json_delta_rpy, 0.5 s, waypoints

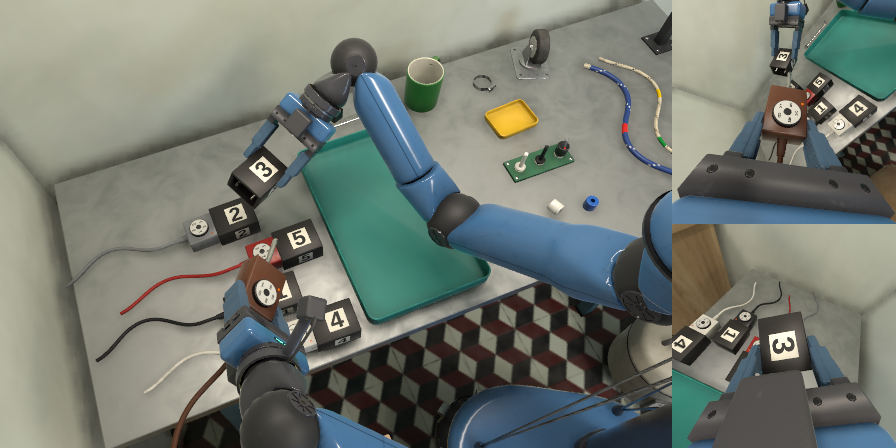R 461 -666 208, 79 23 -57, 46 -83 31, 65. L 559 -384 327, -6 -81 -59, -52 53 -67, 55. Camera 555 -101 1033, -17 -44 -88, -93 37 0

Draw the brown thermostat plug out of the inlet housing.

{"right": {"position": {"x": 9.4, "y": -77.9, "z": -51.4}, "rotation": {"roll": 6.7, "pitch": 9.9, "yaw": -13.5}, "grip": 0.58}, "left": {"position": {"x": -0.2, "y": 0.4, "z": 0.5}, "grip": 0.47}}
